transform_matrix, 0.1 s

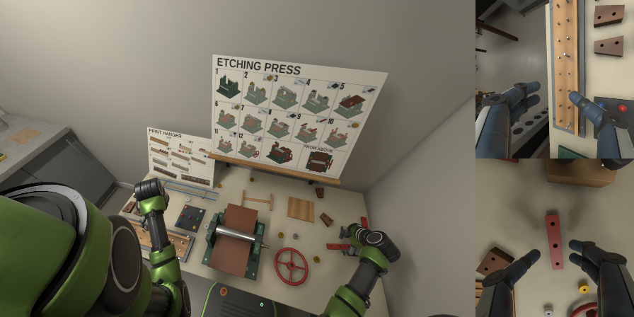R 440 -394 910, -3 -1 -100, -98 -22 3, 43, tips 0 -31 146, 12 30 147, -12 29 147. L 279 448 1017, -47 28 -84, 85 -11 -51, 43, tips 0 31 145, 12 -30 146, -12 -30 146. Base. Camera 107 20 1776, 62 17 -77, 26 -97 0
right matrix: 0.218 -0.976 -0.029 0.440 -0.976 -0.218 -0.009 -0.394 0.003 0.030 -1.000 0.910; gripper: 0.043; thumb: 0.000 -0.031 0.146; index: 0.012 0.030 0.147; middle: -0.012 0.029 0.147
left matrix: 0.238 0.852 -0.466 0.279 0.954 -0.115 0.277 0.448 0.182 -0.510 -0.840 1.017; gripper: 0.043; thumb: 0.000 0.031 0.145; index: 0.012 -0.030 0.146; middle: -0.012 -0.030 0.146
base: 0.000 0.000 0.000

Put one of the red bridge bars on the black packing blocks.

right matrix: 0.226 -0.974 -0.030 0.439 -0.974 -0.226 -0.009 -0.392 0.002 0.031 -1.000 0.892; gripper: 0.038; thumb: 0.000 -0.026 0.145; index: 0.012 0.027 0.147; middle: -0.012 0.026 0.147
left matrix: 0.238 0.852 -0.466 0.279 0.954 -0.115 0.276 0.448 0.182 -0.510 -0.841 1.017; gripper: 0.044; thumb: 0.000 0.030 0.145
